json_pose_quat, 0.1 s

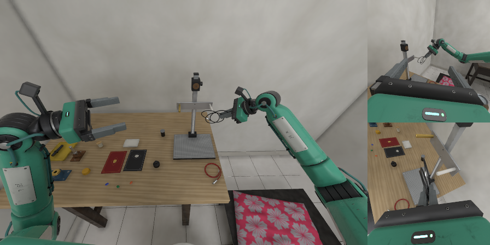R 672 -146 320, 38 64 -67, 92 -21 33, 3. L 426 219 499, 52 -85 -7, -85 -51 -11, 110. Camera 139 7 721, 76 6 -65, 8 -100 0
{"right": {"position": [0.672, -0.146, 0.320], "rotation": [0.115, -0.673, -0.618, -0.391], "gripper": 0.003}, "left": {"position": [0.426, 0.219, 0.499], "rotation": [0.298, 0.617, -0.393, 0.613], "gripper": 0.110}}

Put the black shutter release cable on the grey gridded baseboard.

{"right": {"position": [0.668, -0.147, 0.292], "rotation": [0.092, -0.641, -0.653, -0.393], "gripper": 0.000}}
